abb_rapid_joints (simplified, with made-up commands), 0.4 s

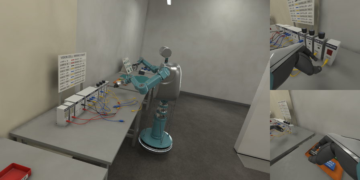R joints 54 54 -9 67 99 -94 -7, 516 -402 233, -22 63 -75, 94 34 1, 11, tips 15 28 124, 15 66 125, 6 43 74. L joints 52 44 -58 113 8 -82 130, 588 227 108, 57 -35 -74, -53 -85 0, 12, tips 15 -28 124, 15 -66 125, 7 -43 75. Torso joints 297. Base. Camera 50 1962 694, 16 -94 -31, -97 -22 14
T_ROB_R: MoveAbsJ [53.9,54.0,-9.0,66.6,98.6,-94.1,-6.8], v10, fine, tool0;
T_ROB_R: g_MoveTo 11.3;
T_ROB_R: Set_thumb [14.6,28.1,124.4];
T_ROB_R: Set_index [15.0,65.8,125.3];
T_ROB_R: Set_middle [6.1,43.0,74.2];
T_ROB_L: MoveAbsJ [51.6,44.0,-58.5,112.6,7.9,-82.0,130.1], v10, fine, tool0;
T_ROB_L: g_MoveTo 12.1;
T_ROB_L: Set_thumb [15.2,-27.6,124.2];
T_ROB_L: Set_index [15.3,-65.9,125.2];
T_ROB_L: Set_middle [6.6,-43.5,74.6];
Set_torso [296.6];
Set_base [0.0,0.0,0.0];

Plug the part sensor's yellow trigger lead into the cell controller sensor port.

T_ROB_R: MoveAbsJ [54.0,54.0,-9.0,66.7,98.6,-94.2,-6.7], v10, fine, tool0;
T_ROB_R: g_MoveTo 11.6;
T_ROB_R: Set_thumb [14.8,28.7,124.2];
T_ROB_R: Set_index [14.6,65.4,125.2];
T_ROB_R: Set_middle [5.7,43.3,73.8];
T_ROB_L: MoveAbsJ [51.0,57.5,-58.4,119.0,18.4,-63.0,120.2], v150, fine, tool0;
T_ROB_L: g_MoveTo 12.3;
T_ROB_L: Set_thumb [15.4,-26.9,124.7];
T_ROB_L: Set_index [15.3,-65.6,125.2];
T_ROB_L: Set_middle [6.6,-43.6,74.7];
